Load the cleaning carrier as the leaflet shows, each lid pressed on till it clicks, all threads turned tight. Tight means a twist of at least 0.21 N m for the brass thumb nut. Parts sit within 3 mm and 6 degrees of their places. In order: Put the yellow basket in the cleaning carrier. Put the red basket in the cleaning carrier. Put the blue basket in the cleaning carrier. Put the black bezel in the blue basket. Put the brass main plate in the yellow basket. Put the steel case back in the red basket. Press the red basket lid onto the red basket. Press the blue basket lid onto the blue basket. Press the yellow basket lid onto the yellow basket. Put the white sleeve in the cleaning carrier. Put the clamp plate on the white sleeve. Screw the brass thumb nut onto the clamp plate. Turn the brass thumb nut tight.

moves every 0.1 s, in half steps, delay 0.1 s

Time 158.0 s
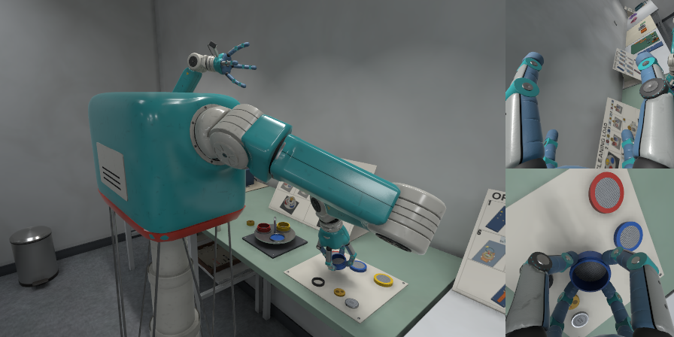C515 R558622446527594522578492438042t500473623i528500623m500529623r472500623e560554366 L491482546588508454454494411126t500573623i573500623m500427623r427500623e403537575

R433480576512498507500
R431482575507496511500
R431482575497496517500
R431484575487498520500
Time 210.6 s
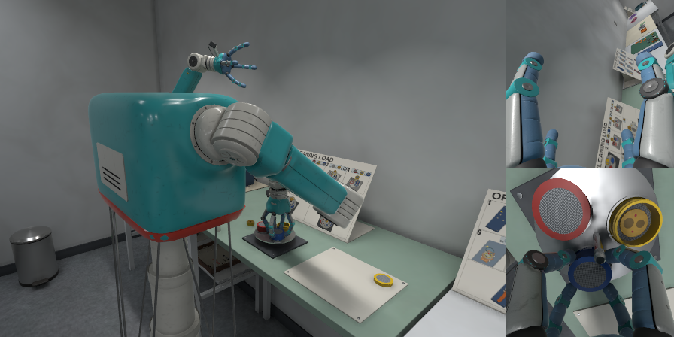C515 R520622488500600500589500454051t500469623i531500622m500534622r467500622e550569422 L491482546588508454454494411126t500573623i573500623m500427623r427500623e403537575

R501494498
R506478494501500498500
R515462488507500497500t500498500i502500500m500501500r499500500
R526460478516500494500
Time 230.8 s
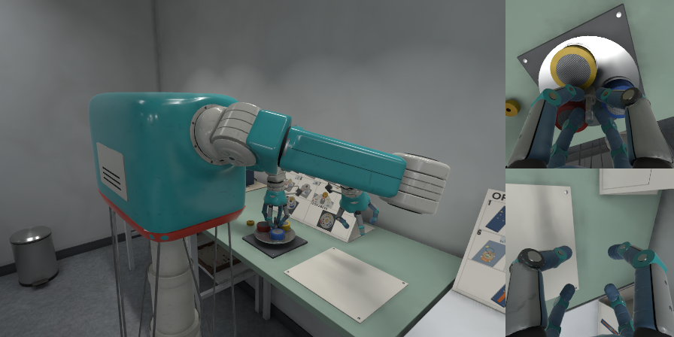C515 R580602461534590526594470482059t500464623i537500623m500536623r464500623e568541376 L518618498500600500587500450025t500519623i519500623m500481623r481500623e457562537

hold
hold
L498474499499500497500
L496452502500500493500t500505500i504500500m500495500r496500500
L491440506500500481500t500508500i508500500m500492500r492500500e480494532
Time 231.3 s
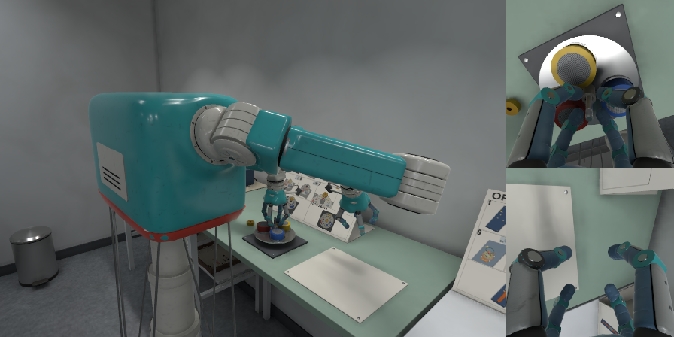C515 R580602461534590526594470482059t500464623i537500623m500536623r464500623e568541376 L518616498501600500587499450026t500520623i520500623m500480623r480500623e457561538

L485438512500500469500i507500500r493500500
L477438521501500465500
L467440534504500464500
L455450552507498467500
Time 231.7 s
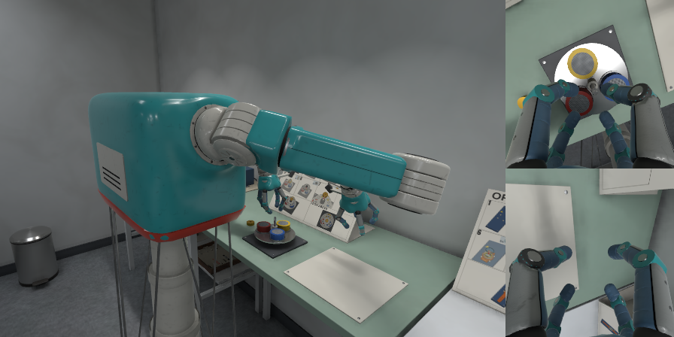C515 R580602461534590526594470482059t500464623i537500623m500536623r464500623e568541376 L516603501521598500584482450041t500527623i527500623m500473623r473500623e450560548

L442466570510498473500
L435486580510498485500
L434506581510498495500
L438520579511498502500
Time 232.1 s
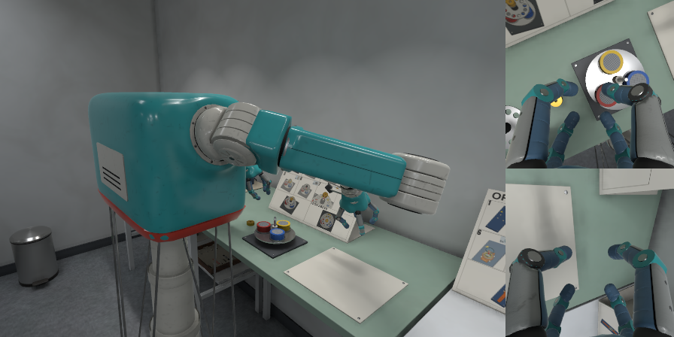C515 R580601461534590526594470482059t500464623i537500623m500536623r464500623e568541376 L503595519541591508580469449042t500528623i528500623m500472623r472500623e426558564

L438530579511498505500
L439538577510498506500
L440542576508498510500
L444546573504498517500
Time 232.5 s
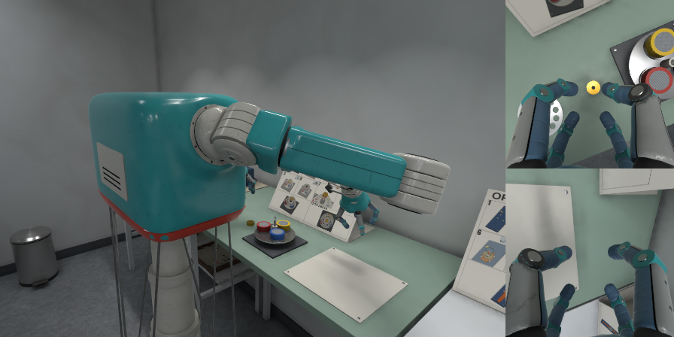C515 R580602461534590526594470482059t500464623i537500623m500536623r464500623e568541376 L491602534538591515582475448042t500528623i528500623m500472623r472500623e412556569

L447550573498498525500
L451548566492498531500
L458544559487500532500
L466540550482500529500
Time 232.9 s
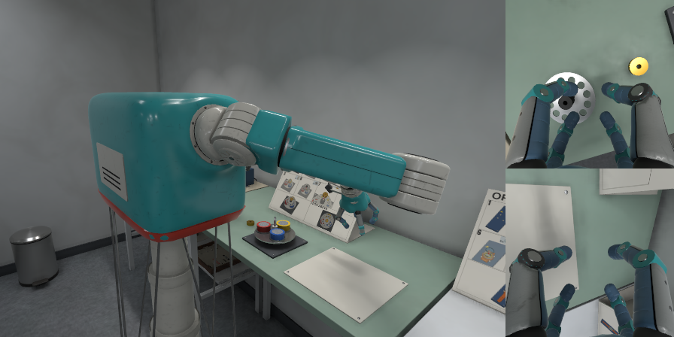C515 R580601461534590526594470482059t500464623i537500623m500536623r464500623e568541376 L478613550521597514586489449042t500528623i528500623m500472623r472500623e401552571

L472536541481500526500
L478532531488500519500
L484526521494500510500
L489514510
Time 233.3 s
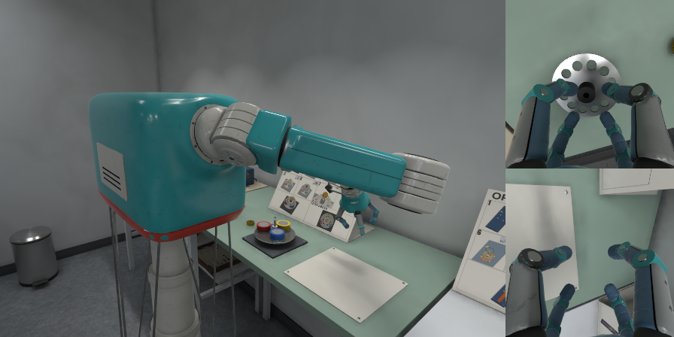C515 R580602461534590526594470482059t500464623i537500623m500536623r464500623e568541376 L471623560501600501587499450042t500528623i528500623m500472623r472500623e401551571

hold
L498498499500500500500
hold
L501498498
L500506496
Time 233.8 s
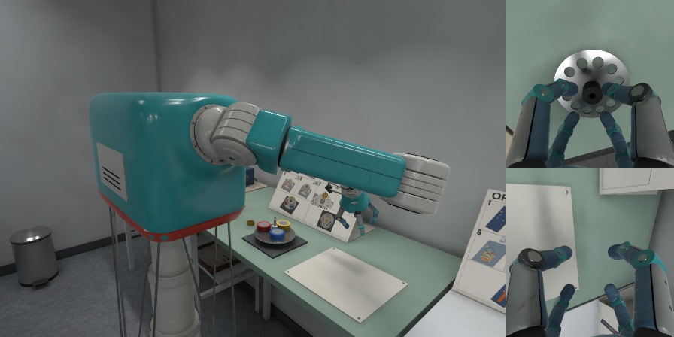C515 R580602461534590526594470482059t500464623i537500623m500536623r464500623e568541376 L470624561500600500587500450042t500528623i528500623m500472623r472500623e401552571

L498514492
L497520493
L499522497t500496500i496500500m500504500r504500500
L498520499t500495500i495500500m500505500r505500500
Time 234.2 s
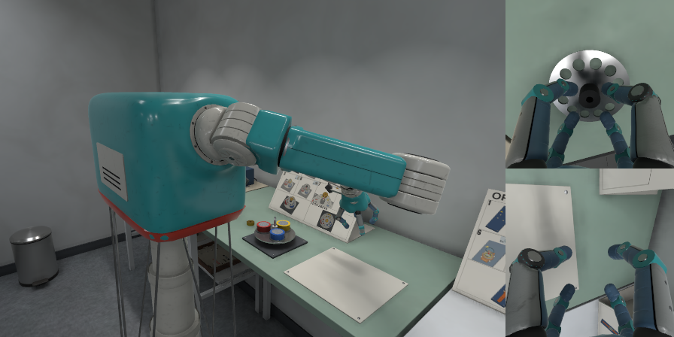C515 R580602461534590526594470482059t500464623i537500623m500536623r464500623e568541376 L470627560500600500587500450042t500528623i528500623m500472623r472500623e401554570

L498514499m500505500r505500500
L498506499t500495500i495500500m500505500r505500500
Lt500495500i495500500m500505500r505500500
Li495500500m500505500r505500500
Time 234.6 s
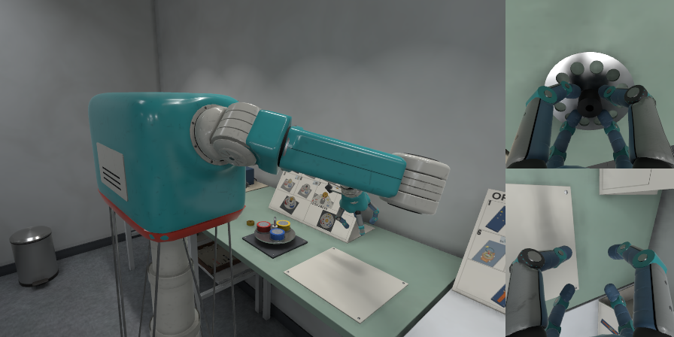C515 R580602461534590526594470482059t500464623i537500623m500536623r464500623e568541376 L470631560500600500587500450030t500522623i522500623m500478623r478500623e402555570

Lt500495500i495500500m500505500r505500500
Lt500495500i495500500m500505500r505500500
Lt500499499i498500499m500502499r502500499
L501496498t500495497i491500495m500510495r509500495
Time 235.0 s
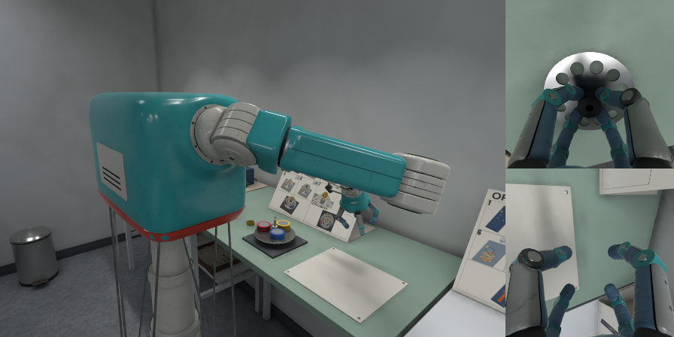C515 R580602461534590526594470482059t500464623i537500623m500536623r464500623e568541376 L470631560500600500587500450024t500518624i519500624m500481624r481500624e402555570

L506486490t500489494i484500491m500517491r516500491
L516472479502500497500t500486493i480500489m500520489r520500489
L523464467509500486500r519500490
L527464458516500479500
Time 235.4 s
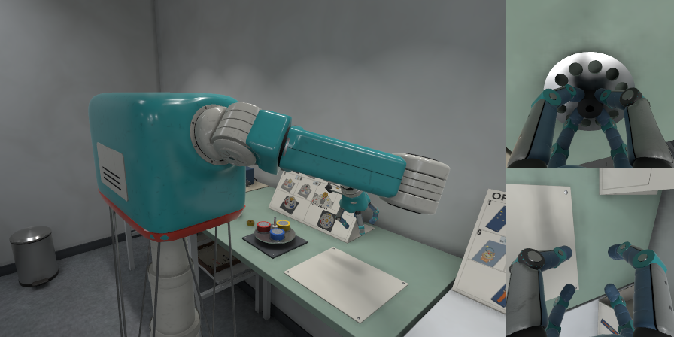C515 R580602461534590526594470482059t500464623i537500623m500536623r464500623e568541376 L474627556505600503586497450021t500517623i517500622m500483623r483500622e403555570

L532464449517500473500
L536464443515500469500
L543462435510500469500
L550462428508500469500
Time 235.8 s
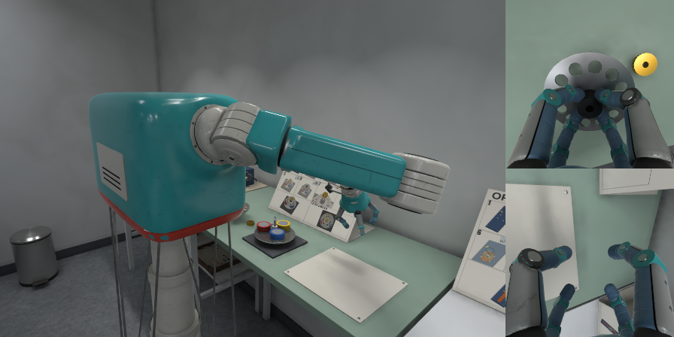C515 R580602461534590526594470482059t500464623i537500623m500536623r464500623e568541376 L483619544526595514585484449021t500517623i517500622m500483623r483500622e404558568

L555462424502502475500
L556462422495502485500
L558462423492502495500
L558464423489502502500
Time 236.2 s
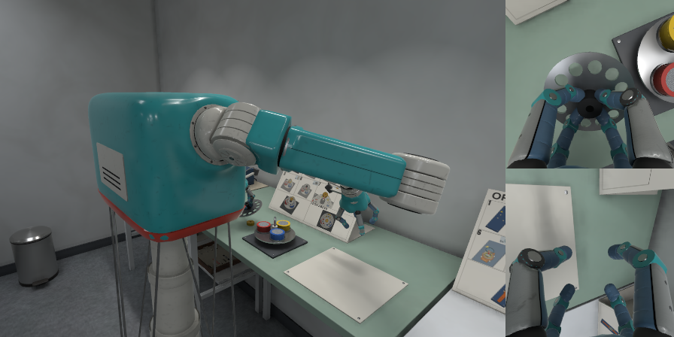C515 R580601461534590526594470482059t500464623i537500623m500536623r464500623e568541376 L494612529538592513581473449021t500517623i517500622m500483623r483500622e413563565

L560464424488502511500
L559468426488502523500
L554472433490502531500
L547476440491500532500
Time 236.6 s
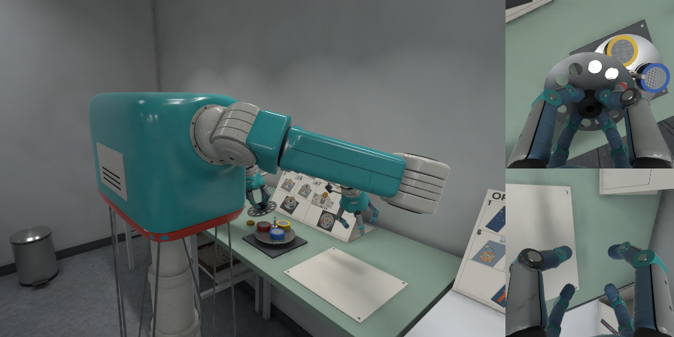C515 R580602461534590526594470482059t500464623i537500623m500536623r464500623e568541376 L507606512526596504584479450021t500517623i517500622m500483623r483500622e434563557

L542480449494500532500
L535486456498500529500
L526492462500500519500
L518498471499500509500
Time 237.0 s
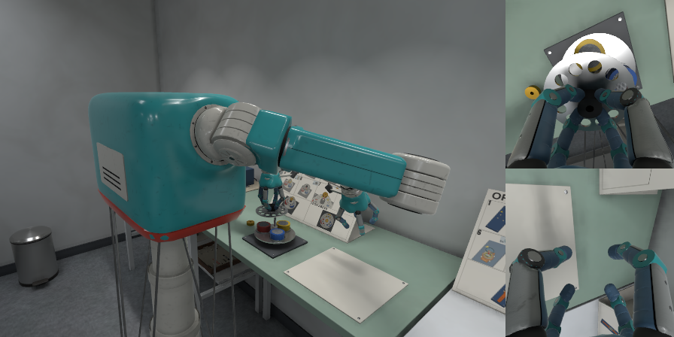C515 R580602461534590526594470482059t500464623i537500623m500536623r464500623e568541376 L516603501503600500587497450021t500517623i517500622m500483623r483500622e454558545

L510498485500500504500
hold
hold
hold
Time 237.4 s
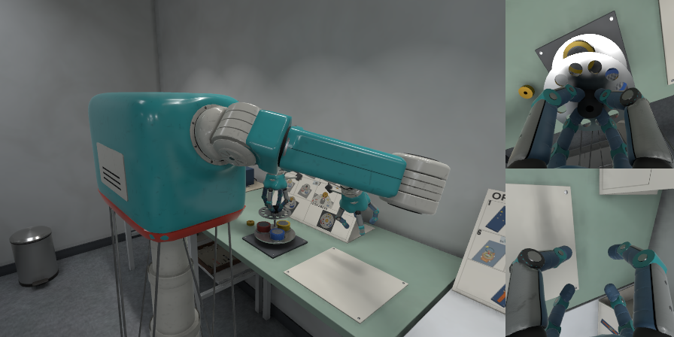C515 R580602461534590526594470482059t500464623i537500623m500536623r464500623e568541376 L518603499500600500587500450021t500517623i517500622m500483623r483500622e459557540

L498500499
L500504500
L500506500
L500506500
L500506500
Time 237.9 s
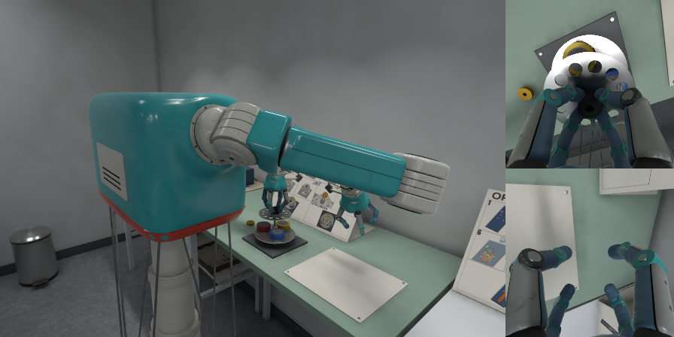C515 R580602461534590526594470482059t500464623i537500623m500536623r464500623e568541376 L518605499500600500587500450021t500517623i517500622m500483623r483500622e459557540

L499508497
L499508497
L500506500
L500506500
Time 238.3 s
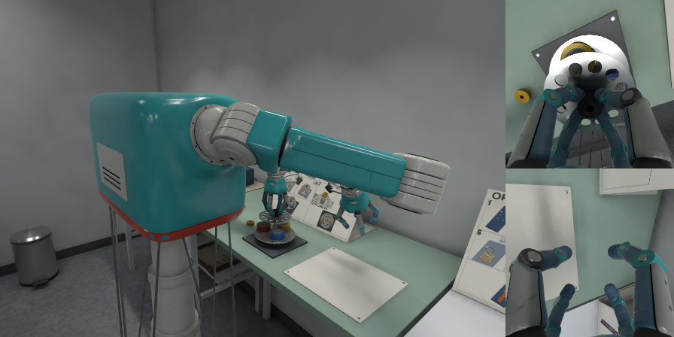C515 R580602461534590526594470482059t500464623i537500623m500536623r464500623e568541376 L518607499500600500587500450021t500517623i517500622m500483623r483500622e458558539

L498508499
L498508499
L498508499
L498508499
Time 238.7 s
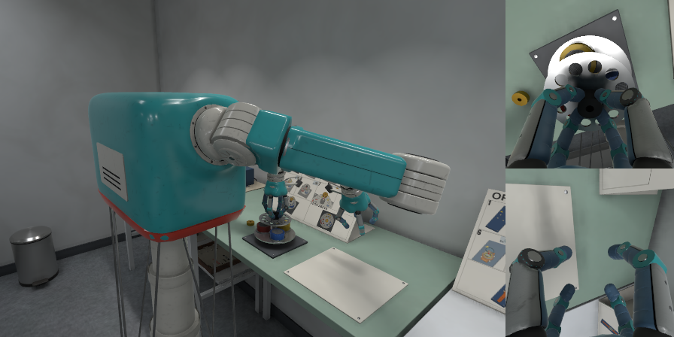C515 R580602461534590526594470482059t500464623i537500623m500536623r464500623e568541376 L518610499500600500587500450021t500517623i517500622m500483623r483500622e458559539

L498506499
L498506499t500487493i482501491r518501491
L498508499
L498508499
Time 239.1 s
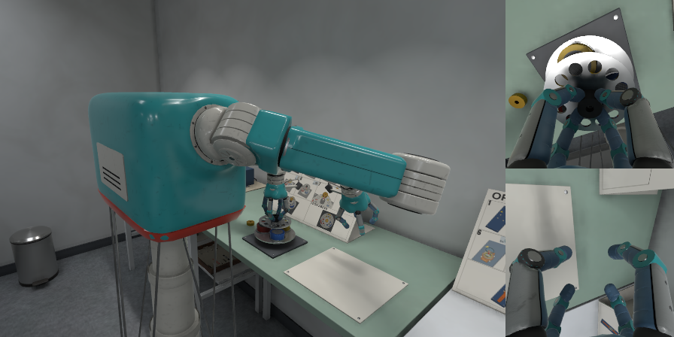C515 R580602461534590526594470482059t500464623i537500623m500536623r464500623e568541376 L518612499500600500587500450021t500517622i517500622m500483623r483500622e458560539

L498508499
L498508499
L500506500
L500506500
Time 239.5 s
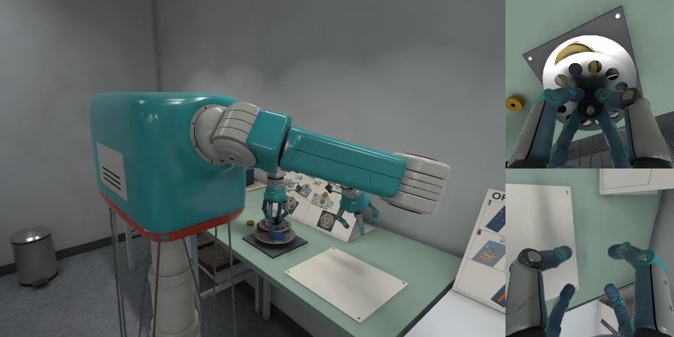C515 R580602461534590526594470482059t500464623i537500623m500536623r464500623e568541376 L518615499500600500587500450021t500517622i517500622m500483623r483500623e457561538

L498504499e496510495
hold
hold
L498498499t500492496i488500494m500512494r512500494
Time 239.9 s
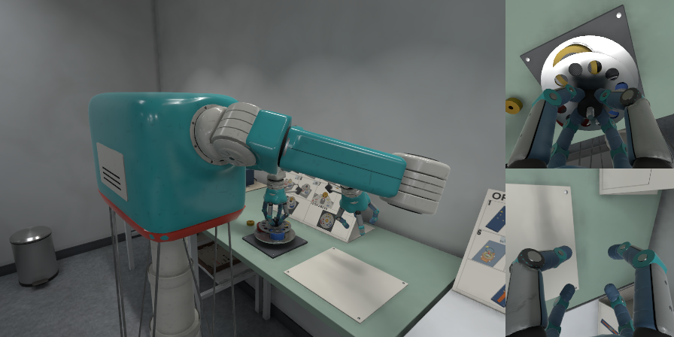C515 R580602461534590526594470482059t500464623i537500623m500536623r464500623e568541376 L518616499500600500587500450021t500517622i517500622m500483623r483500623e457562537

Lt500498499i497500499m500503499r503500499
Lt500501500i501500500m500499500r499500500
Lt500502500i502500500m500498500r498500500
Lt500503500i503500500m500497500r497500500
Lt500505500i505500500m500495500r495500500
Lt500505500i505500500m500495500r494500500
hold
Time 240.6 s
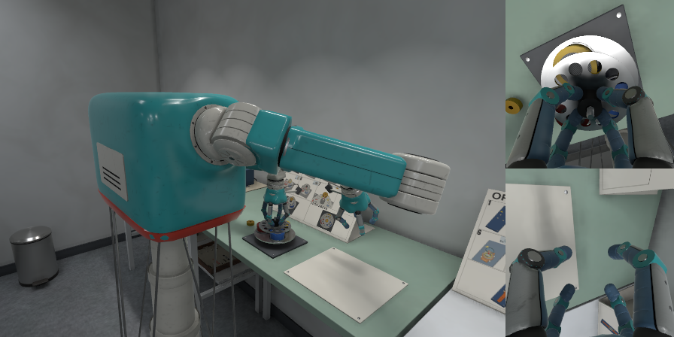C515 R580602461534590526594470482059t500464623i537500623m500536623r464500623e568541376 L518616499500600500587500450031t500522623i522500623m500478623r478500623e457562537

hold
hold
Lm500499500
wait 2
L496478502501498498500
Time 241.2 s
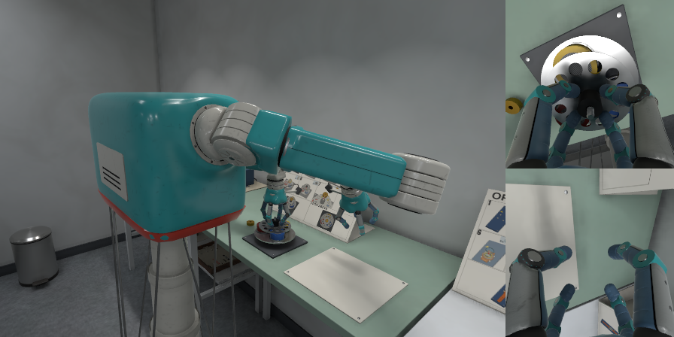C515 R580602461534590526594470482059t500464623i537500623m500536623r464500623e568541376 L518616499500600500587500450036t500525623i525500623m500475623r475500623e457562537

L493458507500494496500t500504500i504500500m500497500r497500500
L489456514499488487500
L483466520498480480500i503500500m500497500
L476476527498474477500
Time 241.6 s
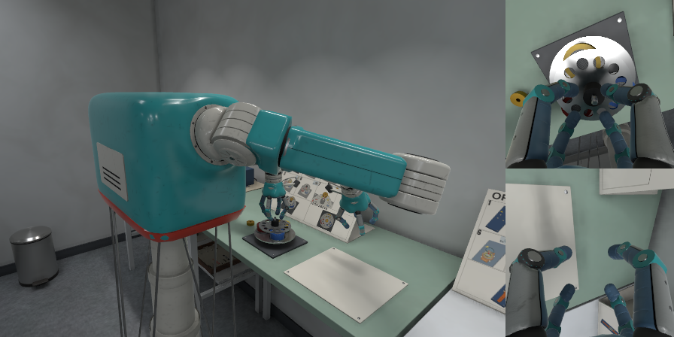C515 R580602461534590526594470482059t500464623i537500623m500536623r464500623e568541376 L517610501505600500589496455041t500527623i527500623m500473623r473500623e455561541

L473484535498472477500
L470496540498470480500
L469504542497470482500
L468510543497468486500
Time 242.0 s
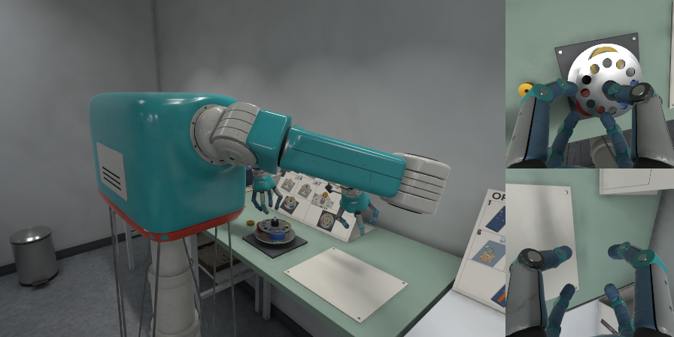C515 R580602461534590526594470482059t500464623i537500623m500536623r464500623e568541376 L511607509523597502595478477044t500529623i528500623m500472623r472500623e439566552

L468516543496466491500
L468522543495466497500
L470524543492466505500
L473526539491466511500
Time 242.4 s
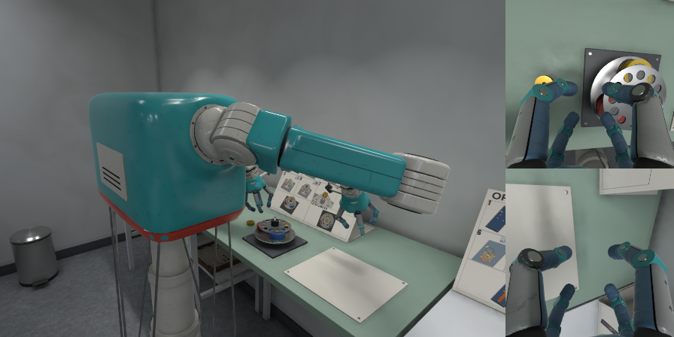C515 R580602461534590526594470482059t500464623i537500623m500536623r464500623e568541376 L504612519528596506596472503044t500529623i528500623m500472623r472500623e428570555

L475528536492468516500
L479528534493470519500
L482528529492472521500e496512491
L485528524492476521500
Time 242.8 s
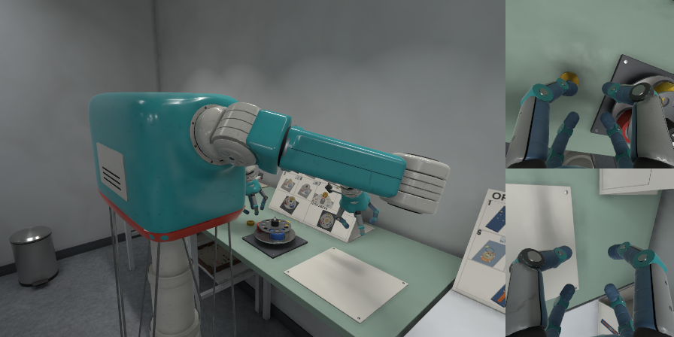C515 R580602461534590526594470482059t500464623i537500623m500536623r464500623e568541376 L499617527516599505595483525044t500529623i528500623m500472623r472500623e426572555

L487528520493478519500
L490526515496484514500
L492524509497492508500
L495514504
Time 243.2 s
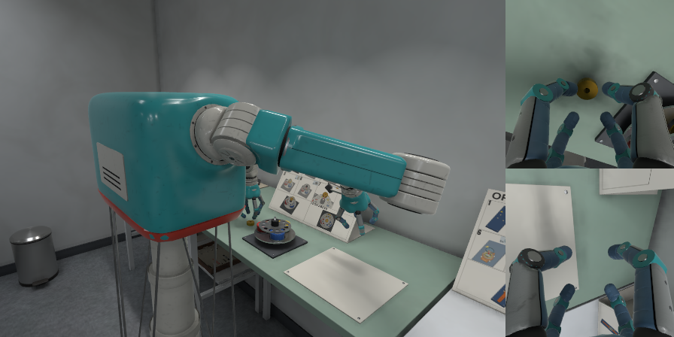C515 R580602461534590526594470482059t500464623i537500623m500536623r464500623e568541376 L496625531501600501591499542044t500529623i528500623m500472623r472500623e426574552

L498504499
L499498497500500500500
hold
L500498500
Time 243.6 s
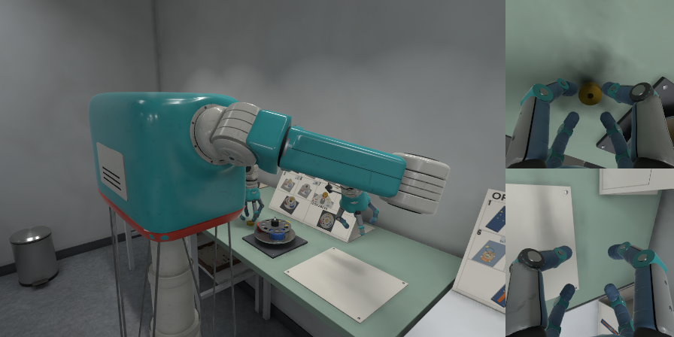C515 R580602461534590526594470482059t500464623i537500623m500536623r464500623e568541376 L496626532500600500591500542044t500529623i528500623m500472623r472500623e426574552

L500504500
L501510498
L499518497
L498522499t500497500i496500500m500504500r504500500
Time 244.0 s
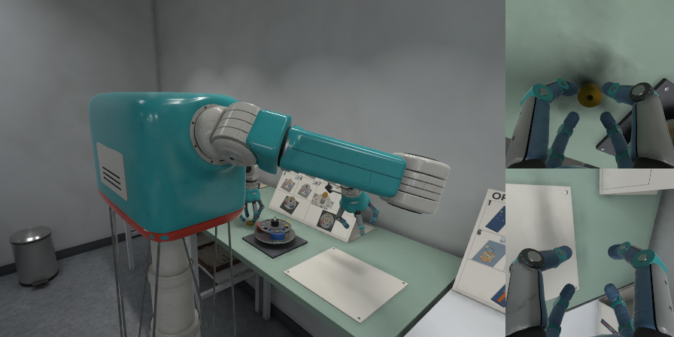C515 R580602461534590526594470482059t500464623i537500623m500536623r464500623e568541376 L496628532500600500591500542044t500529623i528500623m500472623r472500623e426574552

L498518499t500496500m500505500
L498514499i496500500r504500500
Lt500496500i495500500m500505500r505500500
Lt500496500m500505500
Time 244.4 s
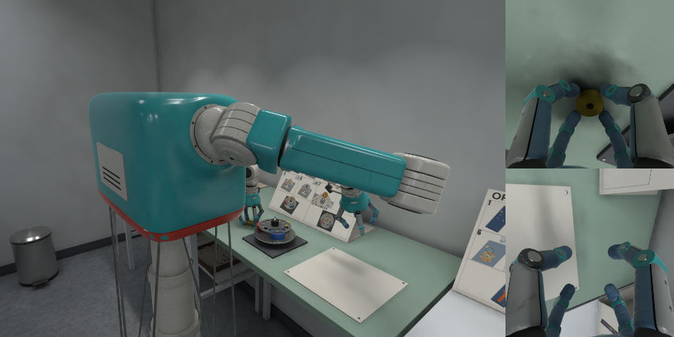C515 R580602461534590526594470482059t500464623i537500623m500536623r464500623e568541376 L496632532500600500591500542036t500525623i525500623m500476623r475500623e426576551

L500498500t500496500i495500500m500505500r505500500
Lt500496500i495500500m500505500r505500500
Lt500498500i498500500m500501500r501500500
Lt500497499i495500498m500507497r505500498
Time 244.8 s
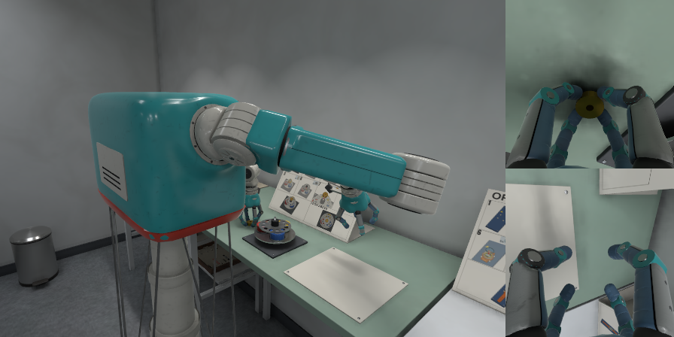C515 R580601461534590526594470482059t500464623i537500623m500536623r464500623e568541376 L496633532500600500591500542029t500521623i521500624m500479624r479500624e426576551

L499496497t500494497i489500495m500512494r511500495
L503482492t500490495i485500492m500516492r515500492
L508466484501496498500r515500493
L512464481501486491500t500491496i486500494
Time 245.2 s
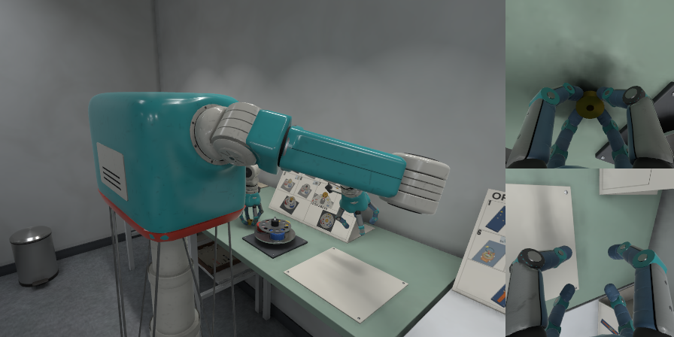C515 R580602461534590526594470482059t500464623i537500623m500536623r464500623e568541376 L497631530500600500590500543026t500520622i520500623m500481623r480500622e427575551

L510470480502476485500r514500494
L508474479502472482500
L512474477500470481500
L513474475500468481500
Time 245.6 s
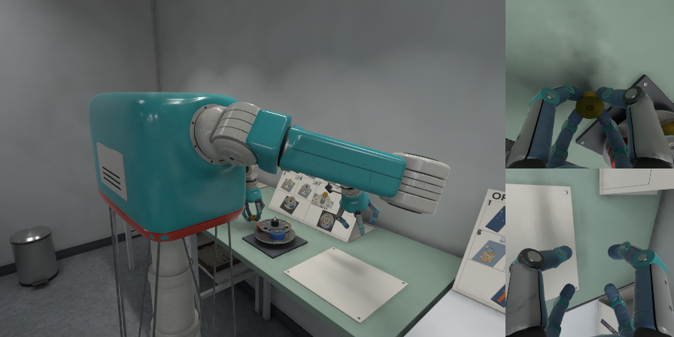C515 R580601461534590526594470482059t500464623i537500623m500536623r464500623e568541376 L500624526513599503579488561026t500520622i520500623m500481623r480500623e425578549

L514472474497466482500
L514474474495466485500
L514474474494468487500e508504491
L515474472490466489500e514500492
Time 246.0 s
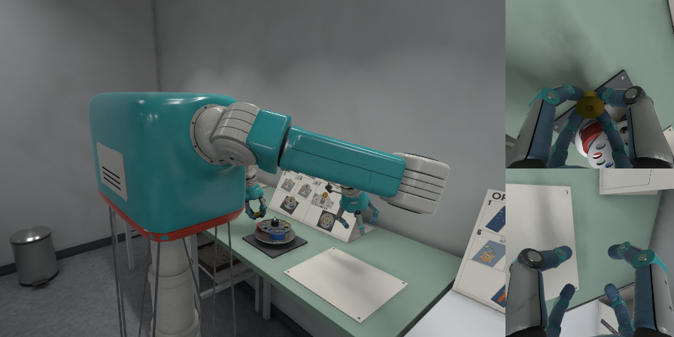C515 R580601461534590526594470482059t500464623i537500623m500536623r464500623e568541376 L504619520524597505558481579026t500520622i520500623m500481623r480500623e426580546

L515474472488466493500e521498492
L518474469488466497500e530486498
L519474470487466501500e540476504
L518474471487466506500e544470504
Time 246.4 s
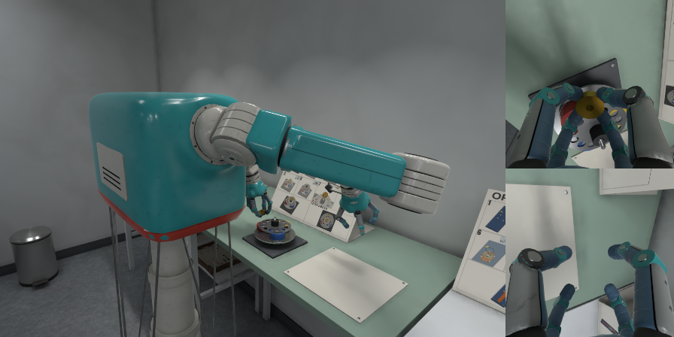C515 R580601461534590526594470482059t500464623i537500623m500536623r464500623e568541376 L508614514526596504538486592026t500520622i520500623m500481623r480500622e430579545

R498498499 L516476470489466510500e545476496
L518478471490466512500e549472491
L518478471490468515500e551464494
L518478471492468516500e553464491
